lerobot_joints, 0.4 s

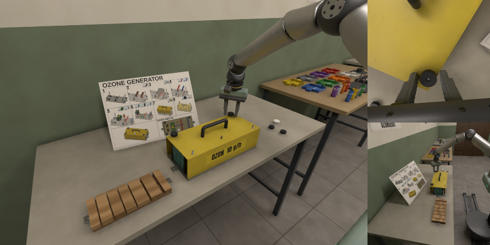R joints 15 51 10 75 -10 55 54, 666 -104 115, 0 0 -100, 84 54 0, 38. Torso joints 573. Base. Camera 129 468 511, 74 -44 -51, -52 -85 -1
{"j1.pos": 15.3, "j2.pos": 51.1, "j3.pos": 10.0, "j4.pos": 74.5, "j5.pos": -9.6, "j6.pos": 55.0, "j7.pos": 54.0, "grip.pos": 34, "t1.pos": 573.5, "forward.pos": 0.0, "left.pos": 0.0, "turn_left.pos": 0.0}

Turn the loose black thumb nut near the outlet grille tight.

{"j1.pos": 22.5, "j2.pos": 52.7, "j3.pos": 22.3, "j4.pos": 74.5, "j5.pos": -21.0, "j6.pos": 56.5, "j7.pos": 9.5, "grip.pos": 34, "t1.pos": 572.9, "forward.pos": 0.0, "left.pos": -0.1, "turn_left.pos": 0.0}
